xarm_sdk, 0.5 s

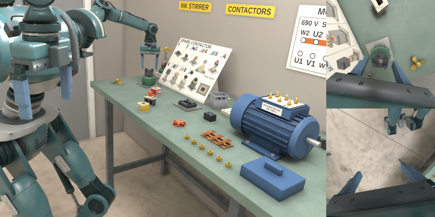R 301 -311 1066, 0 0 -100, 0 100 0, 110. L 143 742 911, 0 -2 -100, -95 -32 0, 66. Base. Camera 661 -746 1264, -26 90 -36, 95 29 5
right.set_servo_cartesian([301.0, -311.3, 1065.7, -180.0, 0.0, 180.0])
right.set_gripper_position(850)
left.set_servo_cartesian([143.3, 742.1, 911.3, 179.9, -0.9, -71.4])
left.set_gripper_position(508)
base.move(0.0, 0.0, 0.0)

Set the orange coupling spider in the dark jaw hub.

right.set_servo_cartesian([301.2, -311.3, 1065.6, -180.0, 0.0, 180.0])
left.set_servo_cartesian([210.6, 633.3, 936.0, 179.8, -0.5, -82.3])
base.move(-0.2, 0.0, 0.0)
